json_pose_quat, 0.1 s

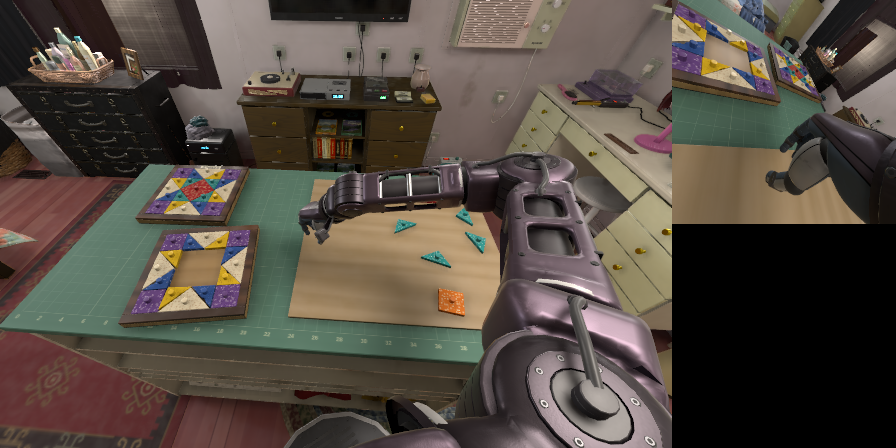R 497 -176 931, 0 0 -100, 93 38 0, 17, tips 13 18 104, 13 60 105, 6 36 63, -8 34 55, -18 33 50. Base. Head -28 48. Camera 115 -34 1417, 59 -32 -74, -47 -88 0
{"arm": {"position": [0.497, -0.176, 0.931], "rotation": [0.001, -0.558, -0.830, -0.002], "gripper": 0.017, "thumb": [0.013, 0.018, 0.104], "index": [0.013, 0.060, 0.105], "middle": [0.006, 0.036, 0.063], "ring": [-0.008, 0.034, 0.055], "little": [-0.018, 0.033, 0.050]}, "base": [0.000, 0.000, 0.000], "head": [-0.487, 0.836]}

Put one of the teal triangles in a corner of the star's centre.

{"arm": {"position": [0.486, -0.219, 0.931], "rotation": [0.000, -0.628, -0.778, -0.002], "thumb": [0.013, 0.019, 0.104], "little": [-0.018, 0.033, 0.049]}}
